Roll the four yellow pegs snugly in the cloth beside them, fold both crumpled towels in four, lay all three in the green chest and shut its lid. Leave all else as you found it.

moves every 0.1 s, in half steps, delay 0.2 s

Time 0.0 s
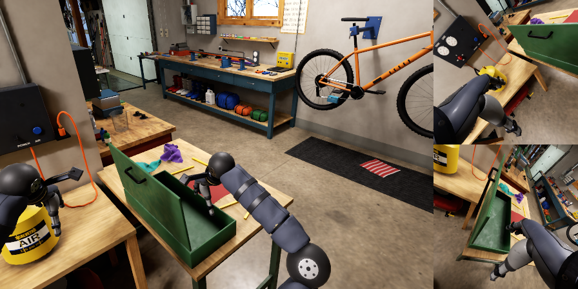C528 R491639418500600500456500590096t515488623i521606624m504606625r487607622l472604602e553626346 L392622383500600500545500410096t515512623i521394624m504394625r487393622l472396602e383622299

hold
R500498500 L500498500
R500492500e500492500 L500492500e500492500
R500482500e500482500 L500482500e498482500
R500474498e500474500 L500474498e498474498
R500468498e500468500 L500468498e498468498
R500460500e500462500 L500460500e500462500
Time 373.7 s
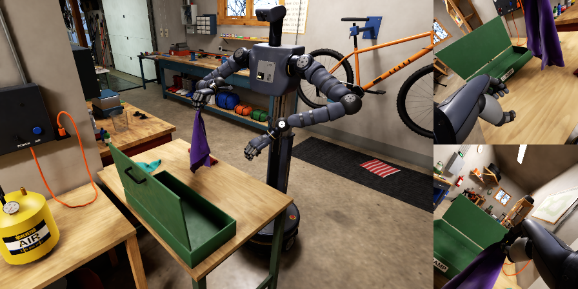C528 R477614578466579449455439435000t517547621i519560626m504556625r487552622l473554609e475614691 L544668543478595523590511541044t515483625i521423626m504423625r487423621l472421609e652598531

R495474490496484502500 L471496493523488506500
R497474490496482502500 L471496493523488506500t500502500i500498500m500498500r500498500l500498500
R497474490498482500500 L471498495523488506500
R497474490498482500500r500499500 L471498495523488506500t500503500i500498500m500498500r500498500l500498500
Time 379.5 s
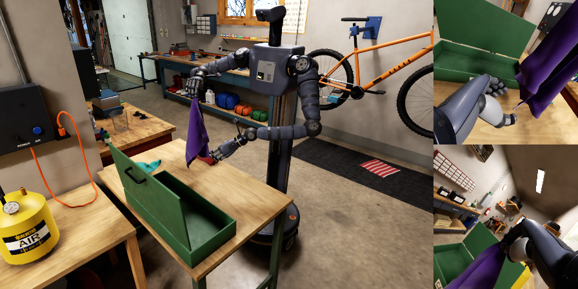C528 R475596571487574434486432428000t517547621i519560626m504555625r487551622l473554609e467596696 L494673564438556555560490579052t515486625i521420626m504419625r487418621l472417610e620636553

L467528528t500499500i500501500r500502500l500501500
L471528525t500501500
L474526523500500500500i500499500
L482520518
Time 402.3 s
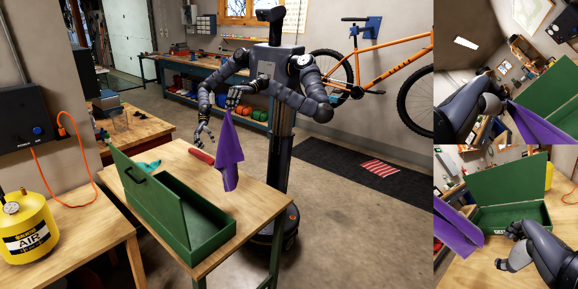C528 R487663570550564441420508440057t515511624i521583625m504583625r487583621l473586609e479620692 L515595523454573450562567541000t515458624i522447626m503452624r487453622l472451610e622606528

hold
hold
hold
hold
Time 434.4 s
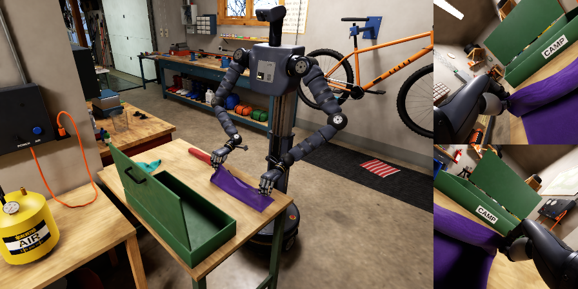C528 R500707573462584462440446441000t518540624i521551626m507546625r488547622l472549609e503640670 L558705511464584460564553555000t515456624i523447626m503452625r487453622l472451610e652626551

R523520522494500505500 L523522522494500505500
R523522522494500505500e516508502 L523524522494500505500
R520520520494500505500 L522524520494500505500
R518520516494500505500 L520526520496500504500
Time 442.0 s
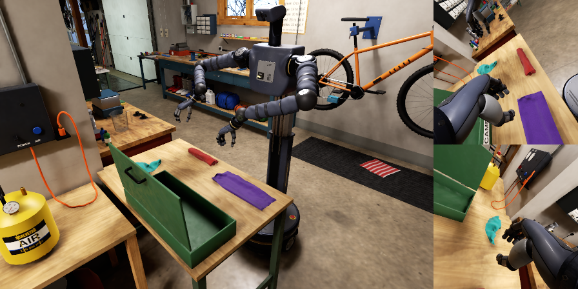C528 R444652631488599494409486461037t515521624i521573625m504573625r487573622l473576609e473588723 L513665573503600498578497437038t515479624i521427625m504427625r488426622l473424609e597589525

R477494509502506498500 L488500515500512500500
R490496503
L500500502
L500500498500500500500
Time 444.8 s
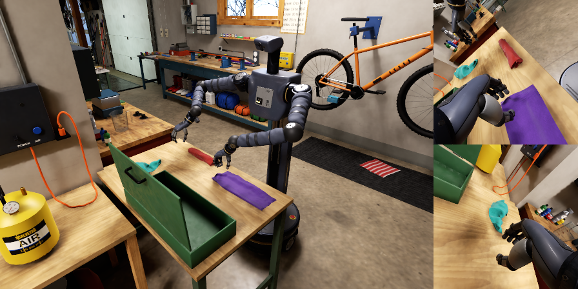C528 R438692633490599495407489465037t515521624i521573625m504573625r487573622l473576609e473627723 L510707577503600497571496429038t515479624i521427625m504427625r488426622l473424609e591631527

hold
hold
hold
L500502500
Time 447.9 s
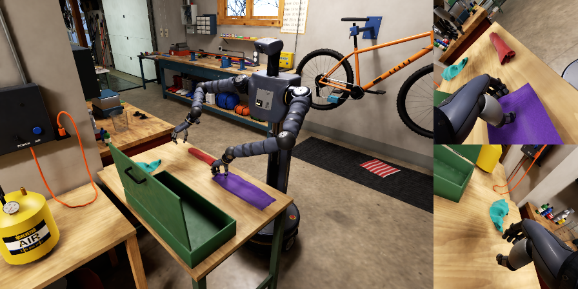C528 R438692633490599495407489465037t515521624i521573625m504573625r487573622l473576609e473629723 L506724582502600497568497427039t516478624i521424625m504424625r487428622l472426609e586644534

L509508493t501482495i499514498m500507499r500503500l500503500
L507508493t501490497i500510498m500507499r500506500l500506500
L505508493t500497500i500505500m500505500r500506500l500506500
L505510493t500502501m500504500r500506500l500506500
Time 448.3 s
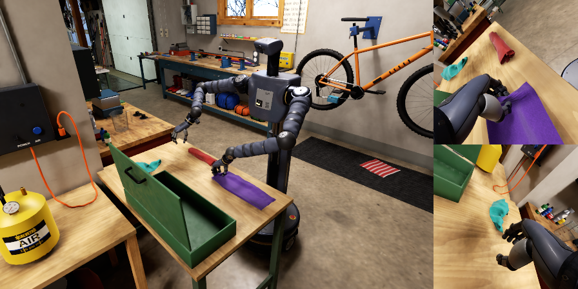C528 R438692633490599495407489465037t515521624i521573625m504573625r487573622l473576609e473629723 L507725581502600497568496427007t517457619i520438623m504432623r488431622l472429609e586644533

L507510493t499504503m500502501r500504500l500504500
L507512491r500504500l500504500
L509512491t499503502m500501501
L509512491t500498500i500505500m500503500r500503500l500503500
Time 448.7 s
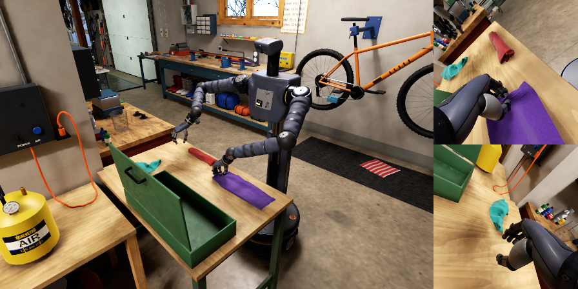C528 R438692633490599495407489465037t515521624i521573625m504573625r487573622l473576609e473629723 L507725581502600497568496427005t516458620i520440623m504437624r488438622l472436609e587644533

L509512491
L509512491t501492497i500508498m500505499r500502500l500502500
L509514491t501489496i500509498m500505499r500502500l500502500
L509512491t502484493i500512496m500506498r500502500l500502500
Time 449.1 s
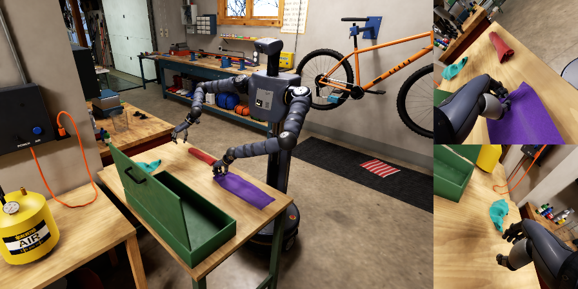C528 R438692633490599495407489465037t515521624i521573625m504573625r487573622l473576609e473629723 L508725581502600497568497427002t516457621i520442624m504439624r488441622l472439609e587644533

L509512491t502484492m500506498r500502500l500502500
L509512491t502483492i499514495m500507498r500503500l500502500
L509512491t502483492
L509512491i499515495m501506498l501502500
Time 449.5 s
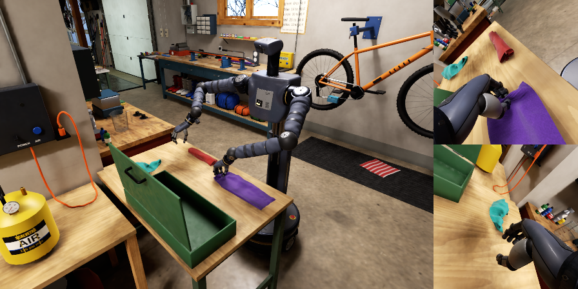C528 R438692633490599495407489465037t515521624i521573625m504573625r487573622l473576609e473629723 L508725580502600497568497427000t516455620i521442624m504442624r487443622l472441609e588644533

L509512489t503482491i500516494r500502500l501502500
Lm501506498l500502500
hold
Lt502482491i498516494r500501500l500501500
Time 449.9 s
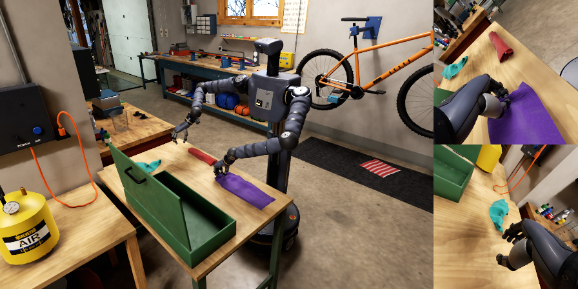C528 R438692633490599495407489465037t515521624i521573625m504573625r487573622l473576609e473629723 L509725579502600497568497427000t516454620i522442625m504443624r487446622l473444609e589644532

L508512495m500506497l500501500
Li498517494m500507497r500501500
Ll500501500
Lt503481491r500501500
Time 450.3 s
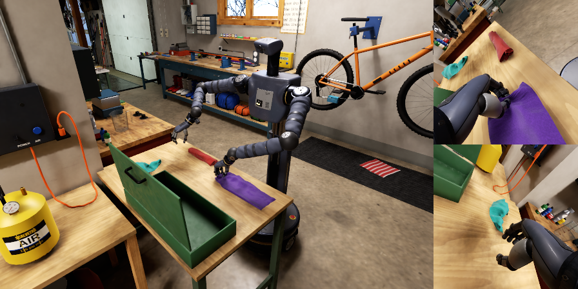C528 R438692633490599495407489465037t515521624i521573625m504573625r487573622l473576609e473629723 L509724579502600497568497427000t516453621i522442625m504445624r487448622l472446609e589644532

Li498517493r500501500l500501500
Lr500501500
Lm501507497
L505512493t503481490
L500500498500500500500
L503496494i499518493m500507497
L507490491500500498500r500501500l500501500
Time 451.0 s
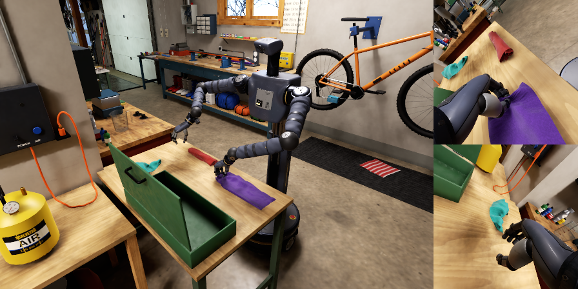C528 R438692633490599495407489465037t515521624i521573625m504573625r487573622l473576609e473629723 L509724579502600497568497427000t516453621i521442625m505445624r487448622l472447609e589644532

L509482491t503480490
L509474491502500502500
L509470489
L510468485504500504500i496517493r500501500
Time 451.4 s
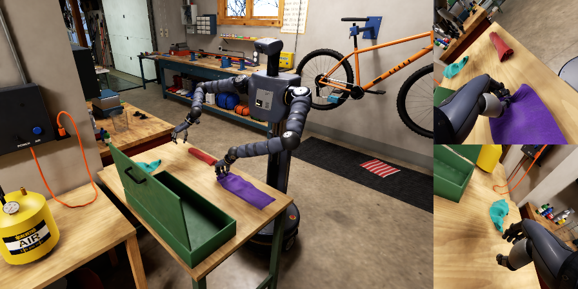C528 R438692633490599495407489465037t515521624i521573625m504573625r487573622l473576609e473629723 L511720577502600498568497427000t516453621i524444625m504446624r487449622l472447609e591642530

L512468485504500504500m501507497l500501500
L514472484504500504500
L514474484504500504500t504480490i499518493
L513480487504500504500
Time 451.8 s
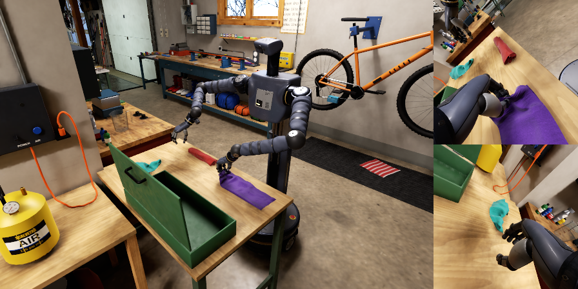C528 R438692633490599495407489465037t515521624i521573625m504573625r487573622l473576609e473629723 L513713574499600501568501427000t514453621i520444626m504446624r487450622l472448609e597639527

L509486489504500504500
L505492493t504479489r500501500
Li498518492
hold
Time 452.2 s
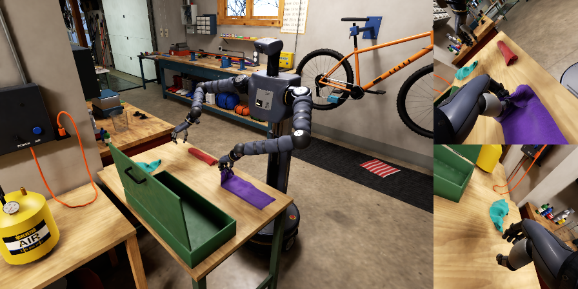C528 R438692633490599496407489465037t515521624i521573625m504573625r487573622l473576609e473629723 L515711572497600504568504427000t515453621i521444626m505446625r487451622l472448609e601638526

hold
Lm500507497
hold
hold
hold
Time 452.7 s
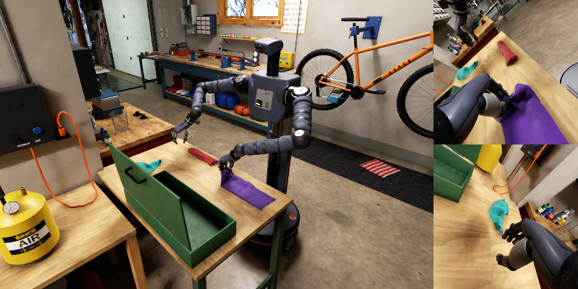C528 R438692633490599496407489465037t515521624i521573625m504573625r487573622l473576609e473629723 L515711572497600503568504427000t513453621i518443626m503447624r487451622l472448609e601638526

L502496498i502519492l500501500
L506490495502500502500
L509480489502500504500
L514474484504500504500t504478489e525484489
L516468482507500505500
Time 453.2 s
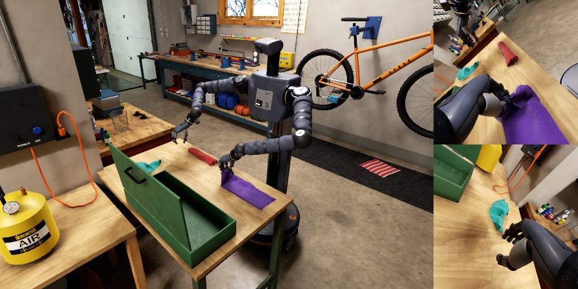C528 R438692633490599495407489465037t515521624i521573625m504573625r487573622l473576609e473629723 L516708570496600505568506427000t515453621i522444626m504447625r487451622l472449609e604638525

L518468478507500505500
L520470478505500506500
L522474477505500506500
L523476475507500505500
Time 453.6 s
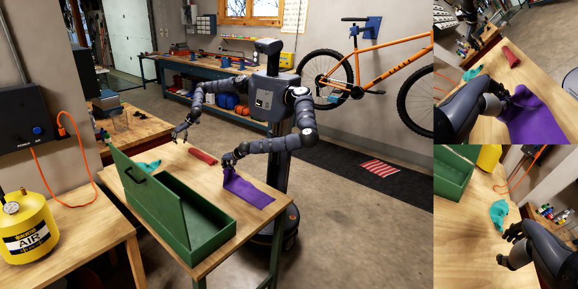C528 R438692633490599495407489465037t515521624i521573625m504573625r487573622l473576609e473629723 L520702566492599508568512427000t515453622i522444626m504447625r487451622l472449609e611635523

L523478473507500505500
L523480471507500505500
L523482471507500505500
L527484471507500505500
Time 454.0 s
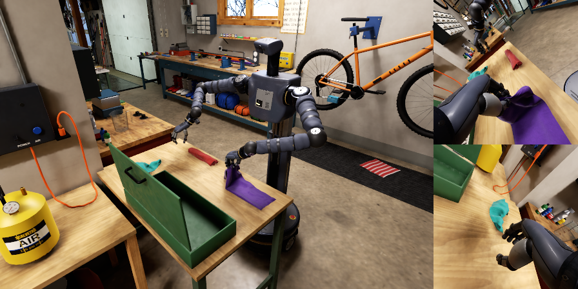C528 R438692633490599495407489465037t515521624i521573625m504573625r487573622l473576609e473629723 L525696560487598514567519428000t515453622i522444626m504447625r487451622l472449609e620634522

L527484469505500506500
L525488469504500504500
L523490473504500504500
L518494480504500504500
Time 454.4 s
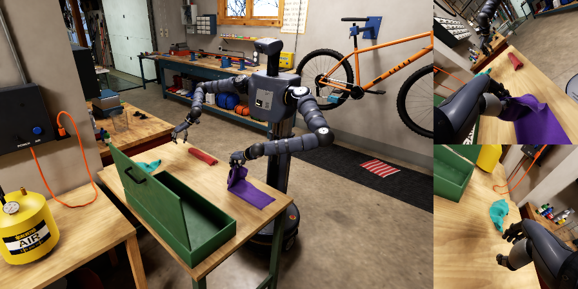C528 R438692633490599495407489465037t515521624i521573625m504573625r487573622l473576609e473629723 L530693554484597517566523429000t515453622i522444626m504447625r487451622l472449609e628634522

L511496487e510492499
L505500493
hold
hold
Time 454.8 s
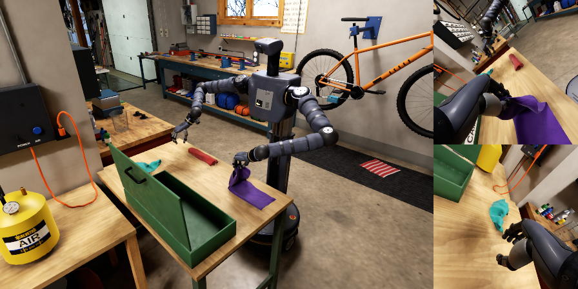C528 R438692633490599496407489465037t515521624i521573625m504573625r487573622l473576609e473629723 L532692551482597519566526429000t515453622i522444626m504447625r487451622l472449609e631633522

hold
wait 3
L504500496
L509500491
L518504482502500502500
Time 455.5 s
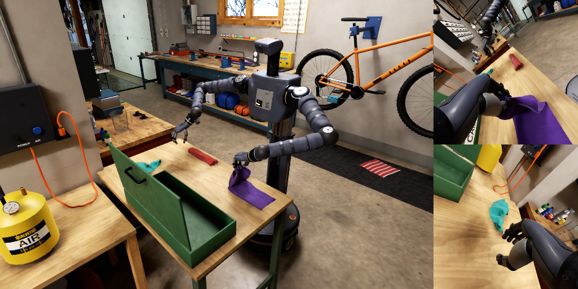C528 R438692633490599495407489465037t515521624i521573625m504573625r487573622l473576609e473629723 L533693551483597519566526429000t515453622i522444626m504447625r487451622l472449609e631633523

L523506475504500504500
L529508469504500504500
L531510466504500504500
L533512466504502504500
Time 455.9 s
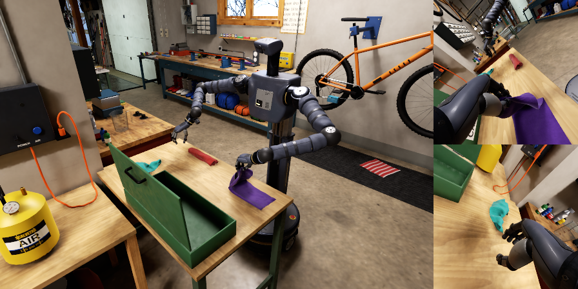C528 R438692633490599495407489465037t515521624i521573625m504573625r487573622l473576609e473629723 L537694546481596521565528430000t515453622i522444626m504447625r487451622l472449609e636634523

L531514466504500504500
L529516467505500506500
L531518466507500505500
L531520466507500505500
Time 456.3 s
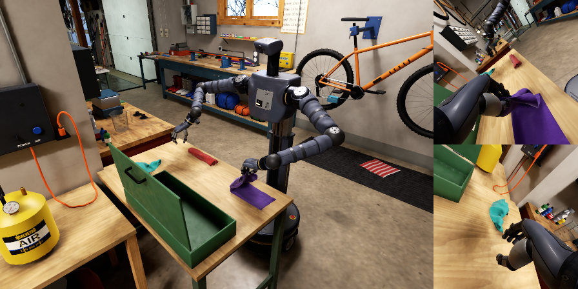C528 R438692633490599495407489465037t515521624i521573625m504573625r487573622l473576609e473629723 L545697538477594525564534431000t515453622i522444626m504447625r487451622l472449609e640635525

L529520467507500507500e509506505
L527522469507500507500e504506504
L527524469507500505500
L525526471507500505500
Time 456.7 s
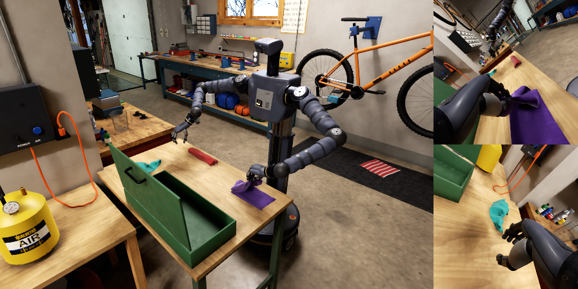C528 R438692633490599495407489465037t515521624i521573625m504573625r487573622l473576609e473629723 L550701532473592529562540433000t515453622i522444626m504447625r487451622l472449609e643637526

L521524474504500504500
L514516482502500504500
L509510489502500502500
hold
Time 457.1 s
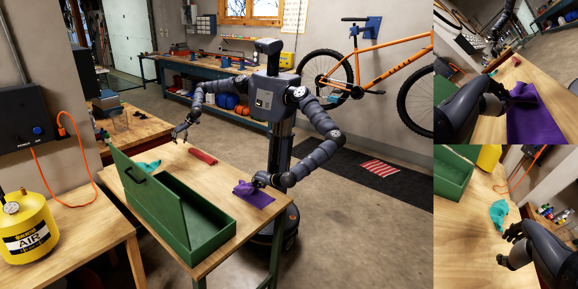C528 R438692633490599496407489465037t515521624i521573625m504573625r487573622l473576609e473629723 L555706526469589533561545434000t515453622i522444626m504447625r487451622l472449609e642640527

L500502498
hold
hold
hold
R508498499500496500500 L498496504
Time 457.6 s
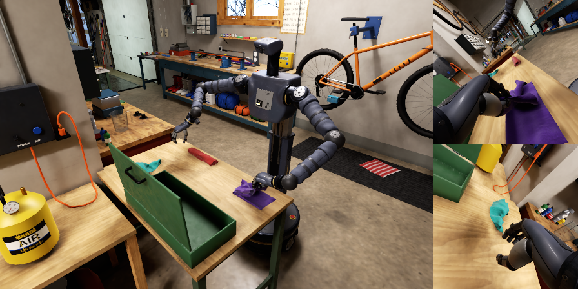C528 R438692633490599496407489465037t515521624i521573625m504573625r487573622l473576609e473629723 L555706526469589533561545434000t515453622i522444626m504447625r487451622l472449609e642641527

R516494496498492502500r500501500 L493492509
R529490491494484503500 L488486515498500498500
R543486485490476503500t500499500i500501500m500501500l500501500 L483480524496500496500
R551482484488472503500 L479476528493500495500
R555482484489470505500i500501500 L475474531493500495500
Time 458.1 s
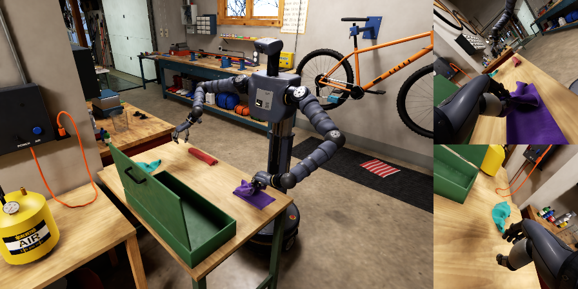C528 R443691631489599492411487457037t515521624i521573625m504573625r487574622l473576609e474627726 L553704528470590532561544434000t515453622i522444626m504447625r487451622l472449609e642639527

R556486482489470505500t500499500 L475474531495500494500
R558488480488468503500r500501500 L475474531495500494500e495482492
R558490478488468503500 L473474529496500496500
R558490478488470503500t500499500i500501500m500501500l500501500 L473472529496500496500
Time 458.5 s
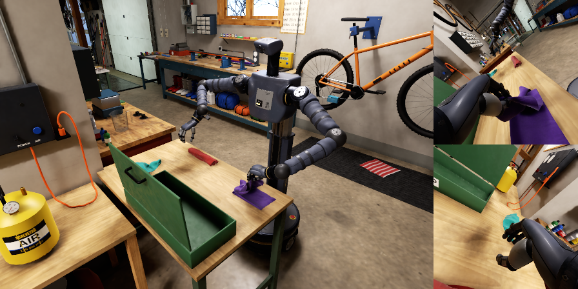C528 R456687626489597480425478438039t515520624i521574625m504574625r487574622l473577609e477625730 L547698536475593528563537432000t515453622i522444626m504447625r487451622l472449609e642636526

R558494480488470503500 L475472531495500494500
R556496478489468505500t500499500r500501500 L475472531493500495500
R558498478486468504500 L473474529496500496500
R558500478486470502500t500499500i500501500m500501500l500501500 L473474529498500498500
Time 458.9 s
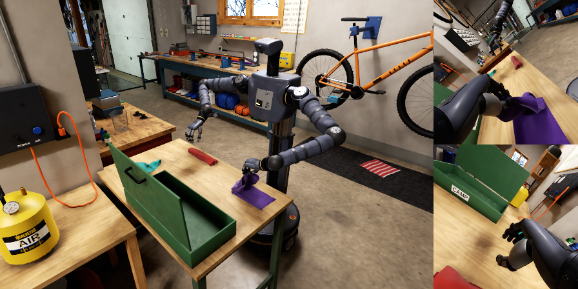C528 R469685621491595469442470424041t515519624i521575625m504575625r487575622l473577609e478625732 L541692542478595524564532430000t515453622i522444626m504447625r487451622l472449609e639634524

R558502478484472502500 L475472527498500498500
R560502475482472500500t500499500i500501500m500501500r500501500 L475472527498500498500
R560504475482472500500 L475472527e479486492
R557506474482472500500t500499500i500501500m500501500l500501500 L475472529498500498500
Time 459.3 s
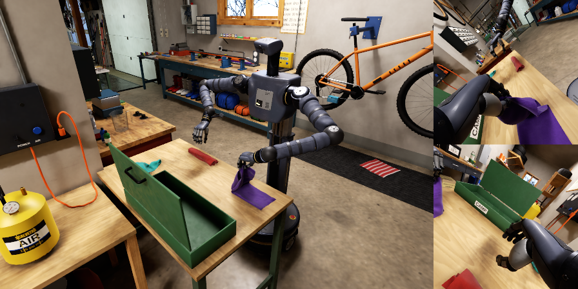C528 R480685616497591458458461418042t515518624i521576625m504576625r487576622l473578609e478627732 L536687547480595522565530430000t515453622i522444626m504447625r487451622l472449609e636632523

R557508474482472498500 L475472527
R557510474482472498500t500499500i500501500m500501500r500501500l500501500 L475472529
R559512471482472500500t500499500e506546485 L475472527498500498500
R559514471482472500500t500499500i500501500m500501500l500501500 L475472527
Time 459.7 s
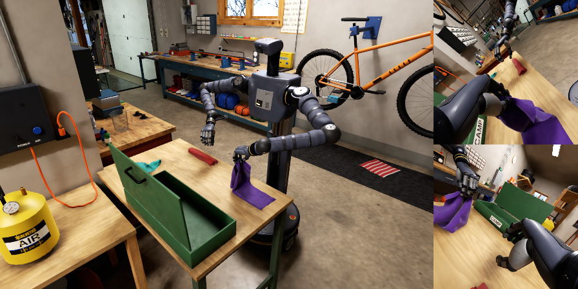C528 R493686610508585447475450417044t515518624i521576625m504577625r487577622l473579609e479635730 L531681553481596521565528430000t515453622i522444626m504447625r487451622l472449609e631630522

R555514472482474500500 L477474525
R550514474484476500500 L480476522
R536510482490482499500 L486482518500500498500
R523506489494490501500 L491490511
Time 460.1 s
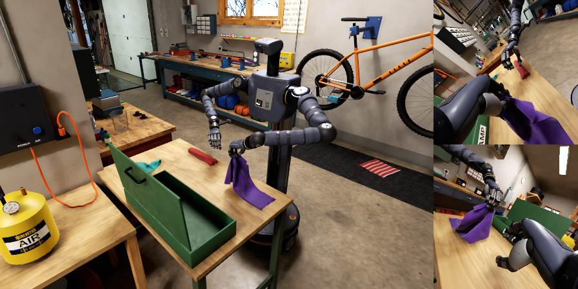C528 R507690603521576438493438422046t515517624i521577625m504578625r487577622l473580610e484648727 L525675559482596520565527429000t515453622i522444626m504447625r487451622l472449609e625628521

R510502495496496500500 L496496504
hold
L500498500
hold
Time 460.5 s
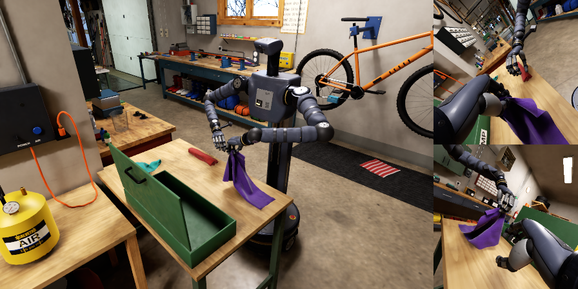C528 R510690602524574437497436423046t515517624i521577625m504578625r487577622l473580610e486652726 L524674561483596520566526429000t515453622i522444626m504447625r487451622l472449609e624627520

hold
hold
hold
hold
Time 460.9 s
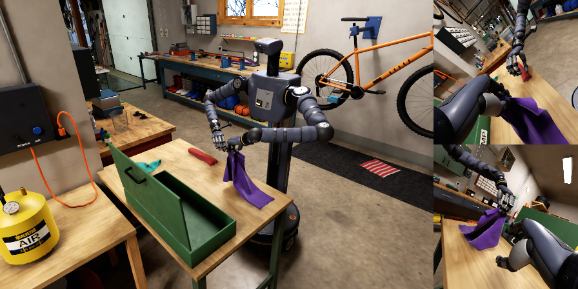C528 R510690602524574437497436423046t515517624i521577625m504578626r487577622l473580610e486652726 L524674561482596520566526429000t515453622i522444626m504447625r487451622l472449609e624627520

hold
hold
hold
hold
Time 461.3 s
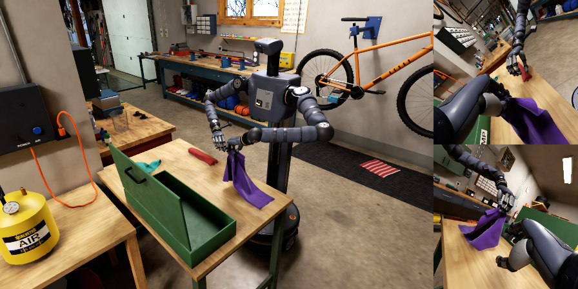C528 R510690602524574437497436423046t515517624i521577625m504578625r487577622l473580610e486652726 L524674561482596520566526429000t515453622i522444626m504447625r487451622l472449609e624627520

R498500502 L497502506498500500500
R497500506 L494506515496500498500
R492500515 L487510530496500496500
R486500522502500500500 L480514540495500494500e466492498
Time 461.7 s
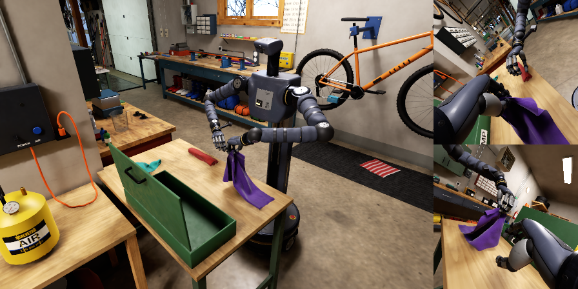C528 R510690602523574437497436423046t515517624i521577625m504578626r487577622l473580610e486652727 L523674562483597518566525429000t515453622i522444626m504447625r487451622l472449609e623627520

R483498526 L477522547493500495500
R481498526 L475526545491500495500
R481498526 L474530541491500495500
R481498526 L476532535493498495500
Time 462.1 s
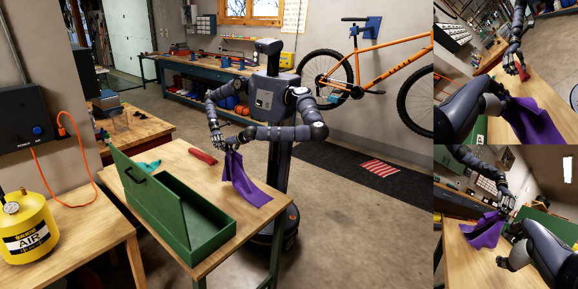C528 R507690607524575438497437423046t515517624i521577625m504578626r487577622l473580610e489650732 L519679571487598514566519428000t515452621i522444626m504447625r487451622l472449609e614626520

R481498526502500500500 L475534529493498493500
R481498526 L475538525491500493500
R481496526 L474542523491500493500
R481496526 L476548519493500493500e455506513
